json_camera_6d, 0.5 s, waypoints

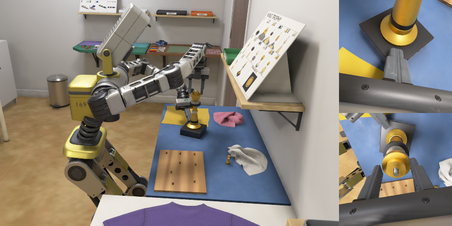R 131 -107 1528, -4 92 40, 100 5 -2, 47. L 109 35 1655, 23 88 -41, -95 11 -29, 0. Base. Camera 751, 2 -91 -41
{"right": {"position": [0.131, -0.107, 1.528], "rotation": [0.038, -0.395, 0.918, 0.999, 0.048, -0.020], "gripper": 0.047}, "left": {"position": [0.109, 0.035, 1.655], "rotation": [0.207, -0.459, -0.864, -0.952, 0.109, -0.286], "gripper": 0.000}, "base": [0.000, 0.000, 0.000]}

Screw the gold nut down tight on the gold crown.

{"right": {"position": [0.132, -0.107, 1.529], "rotation": [0.037, -0.396, 0.918, 0.999, 0.046, -0.020], "gripper": 0.034}, "left": {"position": [0.107, 0.042, 1.658], "rotation": [0.216, -0.446, -0.869, -0.952, 0.100, -0.288], "gripper": 0.004}, "base": [0.000, 0.000, 0.000]}
